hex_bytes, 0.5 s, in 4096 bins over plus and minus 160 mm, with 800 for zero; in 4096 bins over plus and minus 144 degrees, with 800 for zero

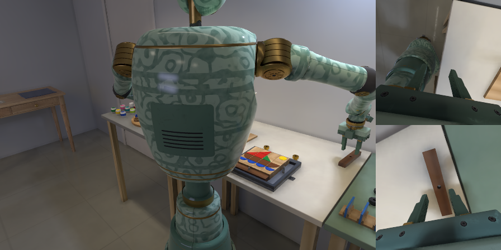R 720 568 1008, 9 99 7, 58 0 -82, 46. L -38 542 1092, 0 100 1, 77 -1 64, 49. Base. Camera 628, -2 38 92, 100 4 0

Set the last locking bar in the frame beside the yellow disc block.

8558418608038087EA95E8008008008008008008CD800800800
